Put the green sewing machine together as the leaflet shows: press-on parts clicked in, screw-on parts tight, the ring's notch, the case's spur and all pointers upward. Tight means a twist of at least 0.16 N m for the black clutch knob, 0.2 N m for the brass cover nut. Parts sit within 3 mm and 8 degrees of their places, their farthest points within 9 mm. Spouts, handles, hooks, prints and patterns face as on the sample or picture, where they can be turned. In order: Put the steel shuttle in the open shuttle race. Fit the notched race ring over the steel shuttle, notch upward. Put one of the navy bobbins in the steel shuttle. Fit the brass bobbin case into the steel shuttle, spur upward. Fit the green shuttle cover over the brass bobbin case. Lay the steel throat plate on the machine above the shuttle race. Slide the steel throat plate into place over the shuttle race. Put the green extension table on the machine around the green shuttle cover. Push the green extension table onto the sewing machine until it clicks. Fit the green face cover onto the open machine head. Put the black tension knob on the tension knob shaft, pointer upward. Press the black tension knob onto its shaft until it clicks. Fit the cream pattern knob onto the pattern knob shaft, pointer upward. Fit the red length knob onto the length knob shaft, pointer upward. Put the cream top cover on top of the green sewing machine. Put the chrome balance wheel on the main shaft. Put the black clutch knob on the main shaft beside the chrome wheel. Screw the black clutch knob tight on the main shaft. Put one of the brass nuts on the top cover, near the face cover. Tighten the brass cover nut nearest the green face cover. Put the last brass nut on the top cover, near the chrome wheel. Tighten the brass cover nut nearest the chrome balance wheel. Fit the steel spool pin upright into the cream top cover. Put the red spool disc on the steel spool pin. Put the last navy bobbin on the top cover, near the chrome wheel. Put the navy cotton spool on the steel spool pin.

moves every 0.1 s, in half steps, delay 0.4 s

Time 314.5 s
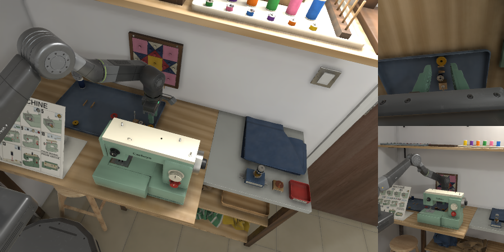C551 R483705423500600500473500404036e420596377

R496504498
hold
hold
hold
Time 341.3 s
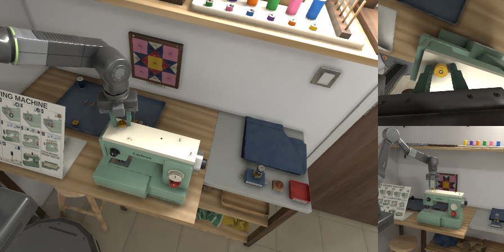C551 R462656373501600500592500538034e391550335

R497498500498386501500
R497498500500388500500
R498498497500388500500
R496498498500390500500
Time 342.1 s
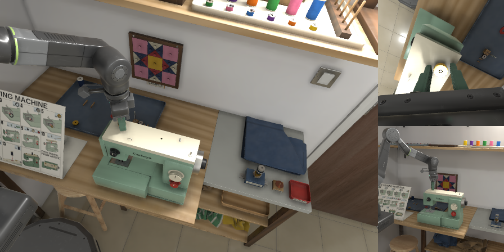C551 R462656372500600500452500588034e392550335

R497498500500498500492
hold
hold
R497498500500500500492
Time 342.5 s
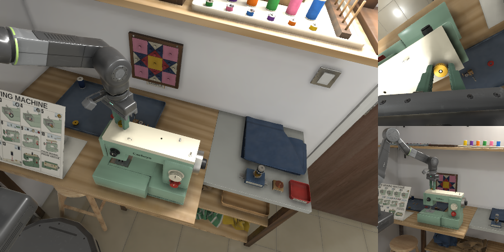C551 R462656372500600500422500563026e392550335

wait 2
R497498500500534500500
R497498500500570500500
R497498500500594500500
R497498500500604500500
R497498500500598500500
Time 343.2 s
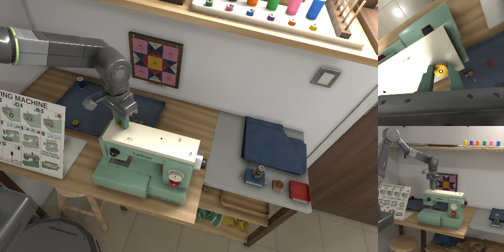C551 R462656372500600500424500565025e392550335

R496498501500584500500
R496498501500566500500
R496498501500552500500
R496498501500546500500
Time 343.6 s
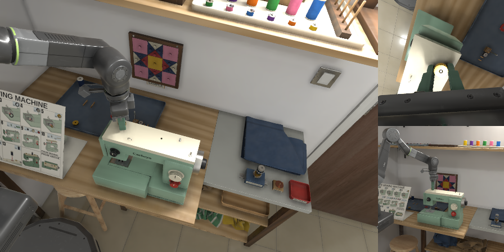C551 R462656372500600500492500600025e392550335

R496498501500544500500
R496498501500542500500
R496498501500542500500
R496498501500544500500
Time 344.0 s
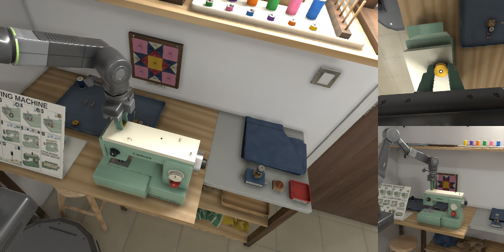C551 R462656372500600500535500594025e392550335

R496498501500544500500
R497498500500544500500
R499498498500544500500
R499498498502544499500
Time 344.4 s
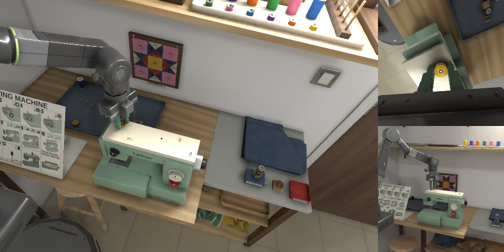C551 R462656372500600500560500580025e392550335

R497498500502544499500
R497498500500534500500
R497498500500522500500
R497498500500492500500
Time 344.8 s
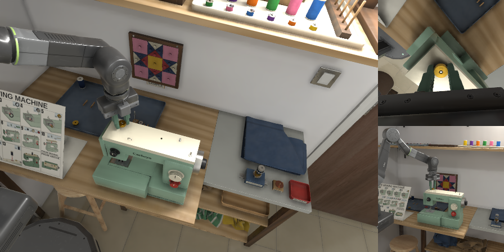C551 R462656373500600500584500554024e392550335

hold
hold
hold
hold
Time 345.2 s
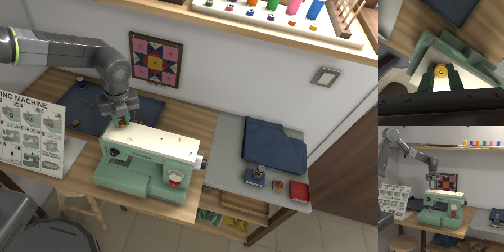C551 R462656373500600500590500543024e392550335

R498498497500516500500
R499498496500536500500
R499498496500552500500
R498498497500560500500
R497498500502556499500
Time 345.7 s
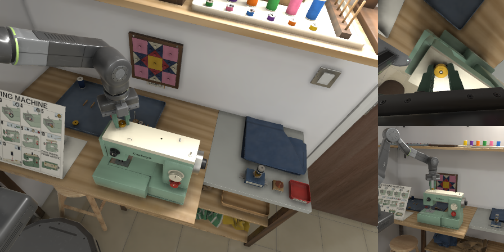C551 R462656373500600500590500544024e392550335

R497498500502546499510
R499498498500528500509
hold
hold
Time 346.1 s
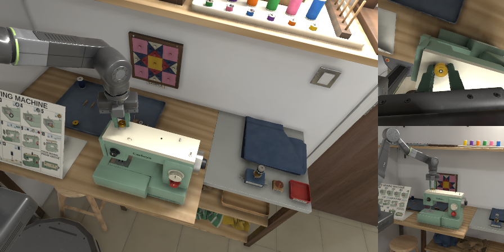C551 R462656372500600500600500504025e392550335

R497498500
hold
hold
hold
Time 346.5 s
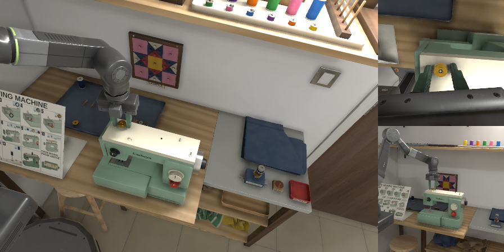C551 R462656372500600500600500492034e392550335

hold
R497490500
R497480500
R496462501500498500500
R492448503500494500500
R480452513500482500500
R469466525500468500500
R453478540500452500500
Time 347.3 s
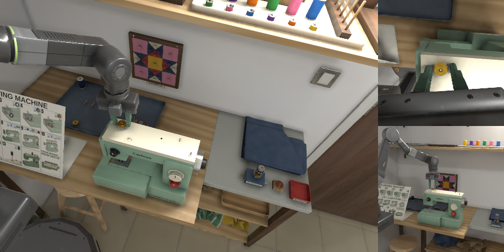C551 R462654372500600500600500492034e391549334

R439492551500436500503
R430514560500426500500
R427534566498420501500
R425558567498418504500
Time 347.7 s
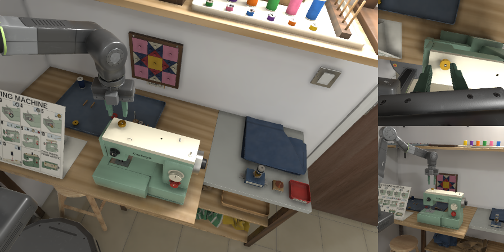C551 R457645377500600500600500510034e385547332

R427576568498418504500
R426588564498420504500
R424592562498420504500
R423590558498418504500
